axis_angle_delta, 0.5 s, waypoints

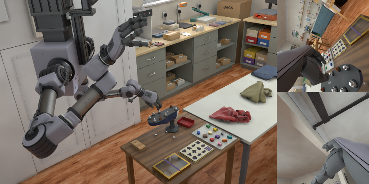R 451 -341 972, 96 26 11, 2 -44 90, 96, tips 15 -12 123, 26 105 124, 5 106 125, -16 106 122, -40 102 103. L 423 330 274, 29 40 -87, -88 47 -8, 31, tips 15 -24 124, 23 -70 126, 5 -70 125, -11 -40 66, -27 -38 59. Base. Camera 556 -1279 1232, -13 88 -46, 99 11 -7

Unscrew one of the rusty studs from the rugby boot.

right position: 0.0 0.0 0.0; index: 0.0 0.0 0.0; ring: 0.0 0.0 0.0
left position: 2.2 0.9 -0.9; rotation: -0.58 0.18 0.79 39.7; gripper: 3.1; thumb: 0.0 0.0 0.0; index: 0.0 0.0 -0.1; middle: 0.0 -0.1 0.0; ring: 0.0 0.0 0.1; little: 0.0 0.0 0.0
base: 0.0 0.0 0.0
